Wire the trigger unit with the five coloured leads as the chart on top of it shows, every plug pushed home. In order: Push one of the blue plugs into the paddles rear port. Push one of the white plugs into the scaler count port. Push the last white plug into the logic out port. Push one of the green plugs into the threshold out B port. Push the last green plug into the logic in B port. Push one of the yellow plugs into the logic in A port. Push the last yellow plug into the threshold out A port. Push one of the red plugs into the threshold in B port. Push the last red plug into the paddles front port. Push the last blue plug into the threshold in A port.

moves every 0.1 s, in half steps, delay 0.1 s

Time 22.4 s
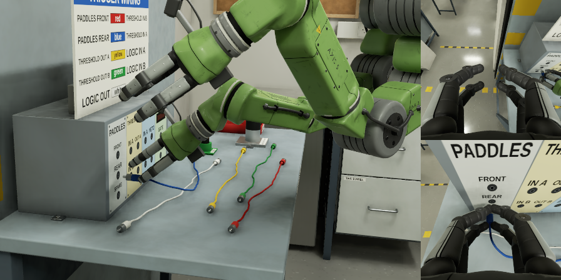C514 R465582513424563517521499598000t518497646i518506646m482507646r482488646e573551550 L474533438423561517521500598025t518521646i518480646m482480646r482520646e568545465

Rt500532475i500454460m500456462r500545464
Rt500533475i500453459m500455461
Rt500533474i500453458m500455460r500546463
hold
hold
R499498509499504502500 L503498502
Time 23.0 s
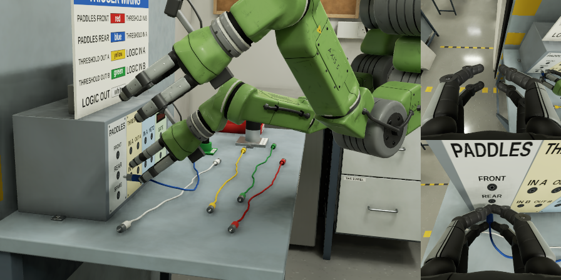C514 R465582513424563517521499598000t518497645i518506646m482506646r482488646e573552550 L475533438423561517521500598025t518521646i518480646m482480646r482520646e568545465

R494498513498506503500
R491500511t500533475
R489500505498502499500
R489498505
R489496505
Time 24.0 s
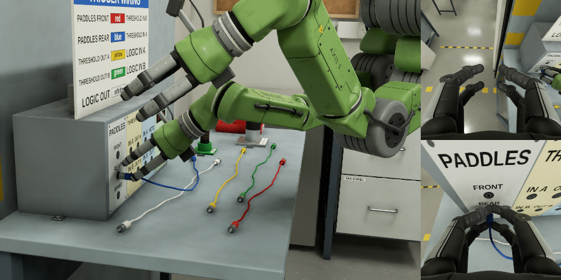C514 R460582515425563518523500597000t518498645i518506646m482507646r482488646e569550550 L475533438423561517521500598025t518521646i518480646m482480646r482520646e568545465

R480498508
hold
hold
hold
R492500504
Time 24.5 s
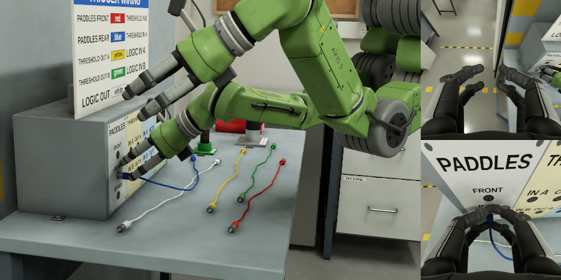C514 R459582515425563518523500597000t518498645i518506646m482507646r482489646e568549549 L476533438423561517521500598025t518521646i518480646m482480646r482520646e568545465

R501498503t500532475i500453459m500455461r500545464
R503498502t500523484i500463473m500465474r500537476
Rt500503496i500488492m500488493r500515493
Rt500488501i500508500m500508500r500497500
Rt500487502i500511501m500511501r500494501
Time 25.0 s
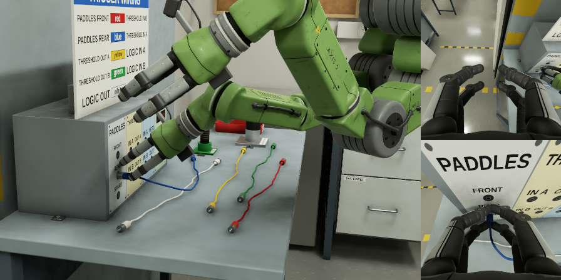C514 R459582515424563518523500597000t518495645i518505646m482507646r482489646e569550550 L474533438423561517521500598025t518521646i518480646m482480646r482520646e568545465

Rm500512501r500493501
Rt500495501i500507501m500508501r500493501
Rt500498500m500502500r500497501
Rr500500501
Rm500499500r500502500
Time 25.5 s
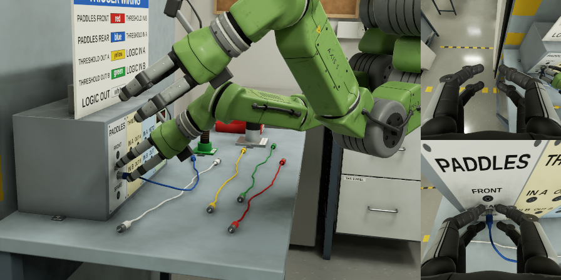C514 R459582516424562518524500597017t518483647i518516647m482518646r482481647e569550550 L474533438423561517521500598025t518521646i518480646m482480646r482520646e568545465

hold
hold
hold
R522480500 L504508534500512500500
R538462504 L506520567500524500500
R541458532 L511528592500532500500
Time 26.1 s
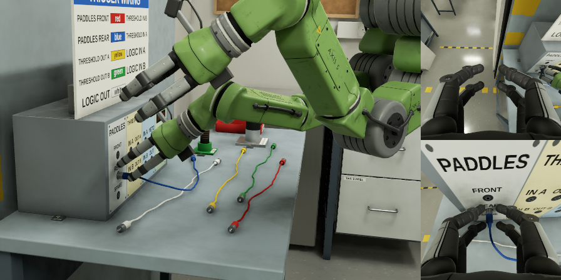C514 R461580515424562518523500597018t518483647i518517647m482517646r482483647e570550550 L475534440423561519524500597025t518521646i518480646m482480646r482520646e568545466

R532462567 L512530601500536500500
R522470594 L511532606500540500500
R517476605t500498500i500503500m500502500r500497500 L510532605500540500500
R515480608t500496500i500504500m500504500r500496500 L508534604502540501500
R516478606i500504500 L508534604502538501500e502516518
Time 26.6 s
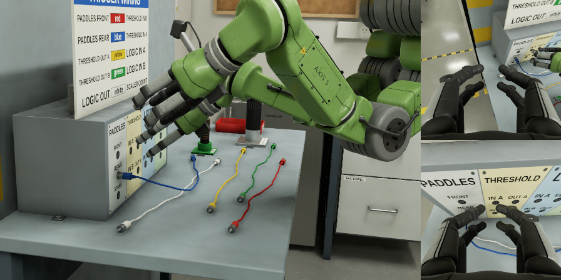C514 R468572533424562518523501597018t518483647i518517647m482517646r482483647e579554561 L477542467433562542553500585025t518521646i518480646m482480646r482520646e572549473

R517478608 L511534603500538500500e499516516
R520476607500500500500 L511534603500538500500e497512515
R520474607 L512532604500536500500
R523474606 L514532605501534498500
R523476606502500501500 L515534604500530500500
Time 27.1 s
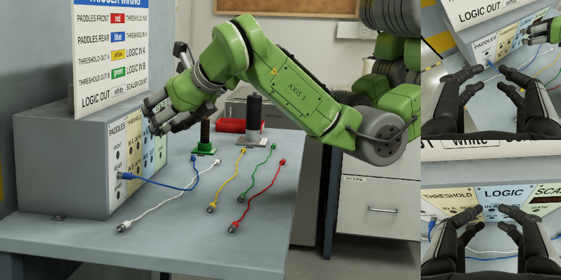C514 R472566560424562517522501597026t518479647i518521647m482521646r482479647e587558572 L479552494451561562578500562025t518521646i518480646m482480646r482520646e573552478

R524474605 L518534603502526501500
R524474605 L521534603502524501500
R524472605 L523534602502522501500
R524472605 L525534600500518500500
R525472603 L527534600500514500500
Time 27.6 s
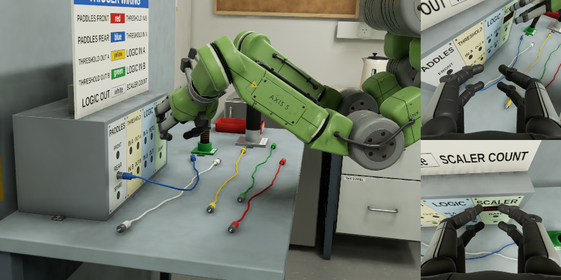C514 R478559588423562517522501598026t518479647i518521647m482521646r482479647e593557579 L484561522467561572591500541025t518521646i518480646m482480646r482520646e574556482

R525472603 L529534601500510500500
R525474603 L529534601502510501500
R526472606 L529534601502512501500
R527472604 L528532598502514501500
R528472603501498498500 L527532600500516500500
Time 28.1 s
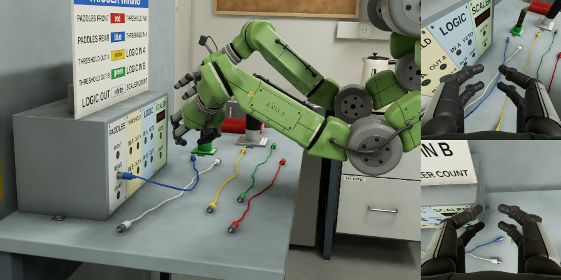C514 R484552616423562517522501598026t518479647i518521647m482521646r482479647e594555585 L491571549475561575595500531025t518521646i518480646m482480646r482520646e577559486

R532472600 L527534600501516498500
R538472598502500501500 L526534601501520498500
R545472595 L525534600502522501500
R556470590 L525532600502524501500
R564470584 L524534598502524501500
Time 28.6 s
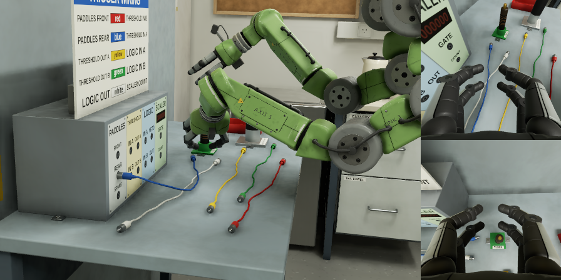C514 R492546643423562516521500598026t518479647i518521647m482521646r482479647e591551594 L498580576489562578599500514025t518521646i518480646m482480646r482520646e571560493

R577472573 L522532596502524501500
R585472564 L521530591502524501500
R588474556500500500500 L518522574500520500500
R585476549 L512516554500514500500
R569480537 L507506526502508501500
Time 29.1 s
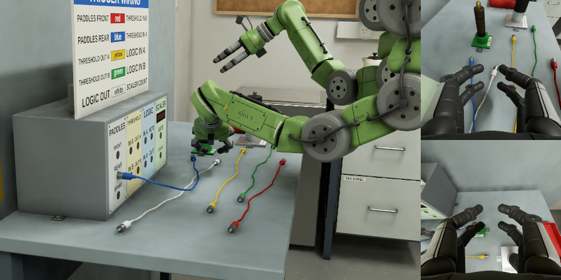C514 R512538662423561516521500598026t518479647i518521647m482521646r482479647e595546601 L504589601506561579600500492025t518521646i518480646m482480646r482520646e561558505

R551484524 L503500507
R527490511
R511494502
hold
hold
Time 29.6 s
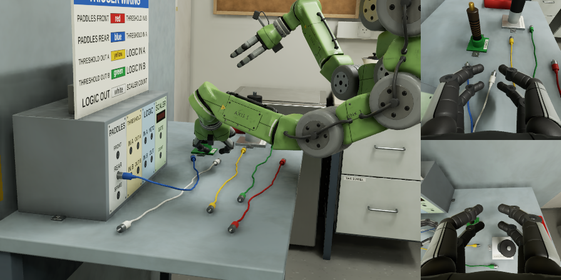C514 R523535668423562516521500598026t518479647i518521647m482521646r482479647e598544603 L505590605508561579599500489025t518521646i518480646m482480646r482520646e560558507

hold
hold
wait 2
R501498496 L501498496
R500498493 L499498494
R500498493 L499498494
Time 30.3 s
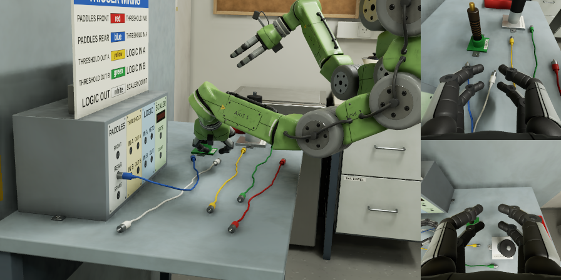C514 R523535669423562516521500598026t518479647i518521647m482521646r482479647e598544603 L505590605508561579599501489025t518521646i518480646m482480646r482520646e560558507

hold
hold
L505516503498502499500
L506532509
L506536513500502500500
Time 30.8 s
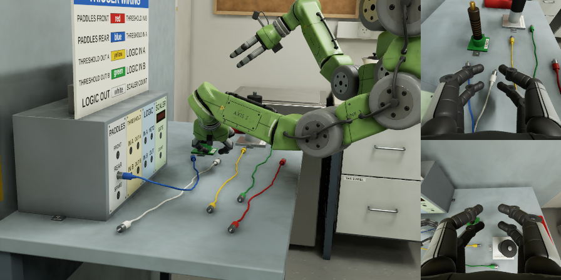C514 R523535668423562516521500598026t518479647i518521647m482521646r482479647e598544603 L504591605509561578599500488025t518521646i518480646m482480646r482520646e559558507

L505534511500502500500
L503530509
L503524507
L502514504
hold
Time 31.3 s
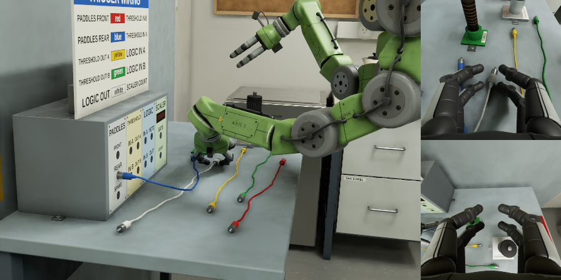C514 R523535668423562516521500598026t518479647i518521647m482521646r482479647e598544603 L505600608510562578599500487025t518521646i518480646m482480646r482520646e558559509

Lm500499501r500501501
Lt500497500i500502500m500501501r500499501
Lt500495500i500504501m500503501r500497501
Lm500504500r500496500
Lt500495500i500504500m500505500r500495500
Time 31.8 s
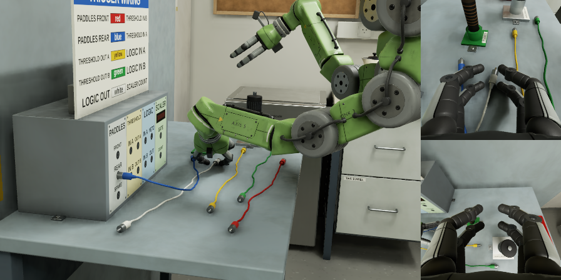C514 R523535668423562516521500598026t518479647i518521647m482521646r482479647e598544603 L505600608510561578599500487021t518518647i518481646m482481646r482520647e558558510

Lt500495500i500506500m500505500r500495500
Lt500495500i500506500m500505500r500495500
Lt500495500i500505500m500505500r500495500
Lt500495500i500506500m500505500r500494500
Lt500495500i500506500m500505500r500494500
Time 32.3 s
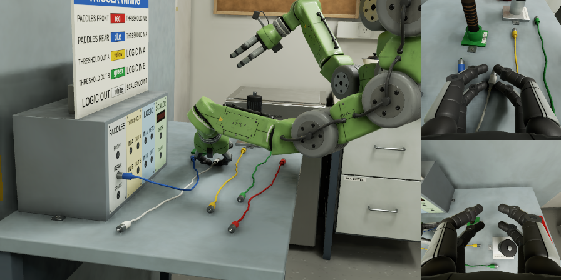C514 R523535668423562516521500598026t518479647i518521647m482521646r482479647e598544603 L505600609510561578599500487007t518511646i518488647m482486647r482516647e558558510

Lt500495500i500506500m500505500r500494500
Lt500498500i500503499m500501499r500498499
Lt500492496i500513493m500514493r500485493
Lt500488492i500520488m500520489r500478489
Lt500495497i500509495m500510496r500488495
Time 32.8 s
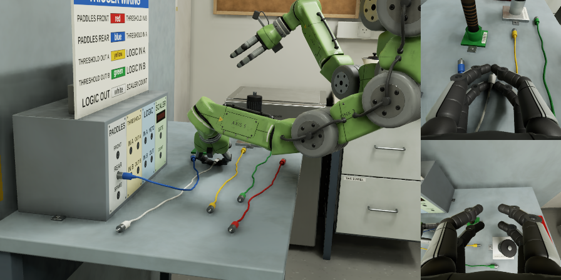C514 R523535668423562516521500598026t518479647i518521647m482521646r482479647e598544603 L505600609510561578599500487000t518506647i518493647m482490646r482514647e558558510

Li500508497m500507498r500491498
L502500494t500494498i500509496m500508497r500490497
L499480490500496500500t500493497i500510495m500510496r500489496
L494462484500490500500t500492497i500512495m500511495r500488495
L486464478500480500500t500491496i500513494m500513494r500487494
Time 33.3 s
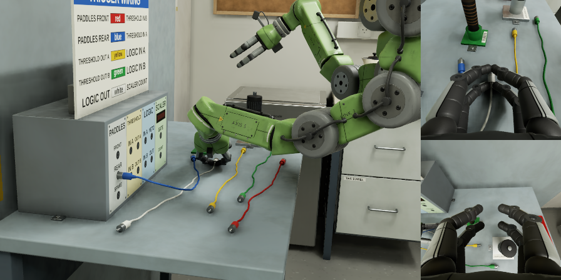C514 R523535668423562516521500598026t518479647i518521647m482521646r482479647e598544603 L505599608510562578599499488000t518506646i518494646m482492646r482511646e558559509

L482484473500470500500i500514493m500514493r500485493
L483494475502462501500t500490495i500516492m500516493r500484493
L484496477502460501500t500489494i500517491m500517492r500483492
L485496483500460500500t500488494i500518490m500518491r500481491
L486496486500462500500t500487493i500519489m500519490r500480490
